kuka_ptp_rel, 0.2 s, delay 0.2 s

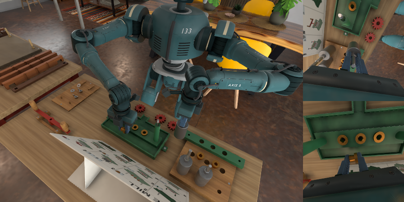R joints 92 20 -104 84 -87 77 -116, 498 -63 867, 0 0 -100, 1 100 0, 24. L joints 96 45 -90 109 95 -92 -28, 431 169 968, 1 -1 -100, -100 5 -1, 16. Torso joints 359. Base. Camera 846 181 1475, -66 -24 -72, -38 92 5

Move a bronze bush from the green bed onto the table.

R: PTP_REL {A1 0.52, A2 0.09, A3 0.32, A4 0.39, A5 0.34, A6 0.53, A7 0.22}
R: GRIP(0.2)
L: PTP_REL {A1 0.01, A2 0.03, A3 0.00, A4 0.05, A5 0.00, A6 0.00, A7 0.02}
L: GRIP(0.0)
